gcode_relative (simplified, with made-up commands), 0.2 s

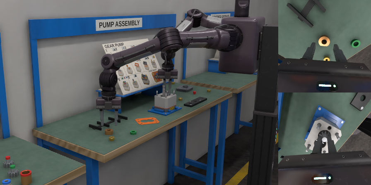R 423 63 964, 0 0 -100, -92 -39 0, 15. L 515 536 906, 0 0 -100, -88 -48 0, 52. Base. Camera -281 1793 1444, 44 -86 -26, -89 -46 1

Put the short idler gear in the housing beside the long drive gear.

T1 G91 G1 X1.0 Y-0.2 Z-4.6 A0.0 B0.0 C0.0 S7.0
